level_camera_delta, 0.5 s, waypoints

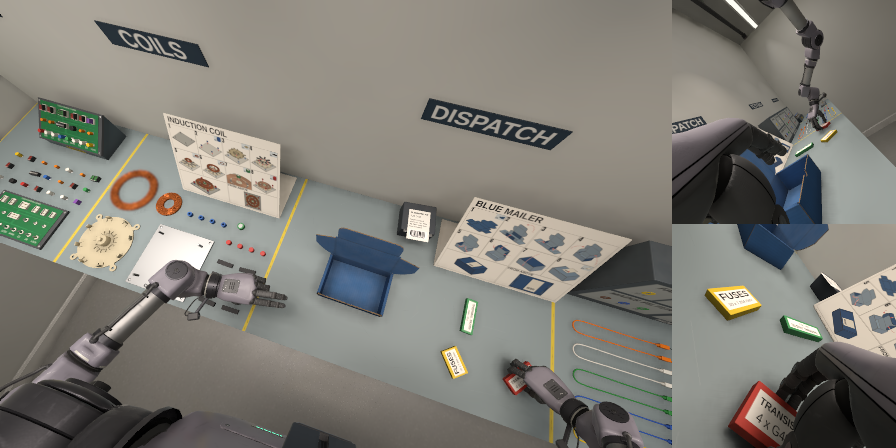R 558 902 -154, 7 100 3, -49 1 87, 43, tips 15 13 125, 23 71 126, 5 72 125, -12 41 58, -27 38 54. L -196 765 63, 56 83 -7, -82 56 9, 96, tips 15 12 123, 26 -105 124, 5 -106 125, -11 -40 66, -27 -37 60. Base. Camera 1788, 0 93 36, 100 0 0

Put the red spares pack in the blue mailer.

R437451531500499500485t501512499i499491498m500496499r500501498l500501498 L500501501t500500500i500500500m500501500r500500500l500500500 B500500500
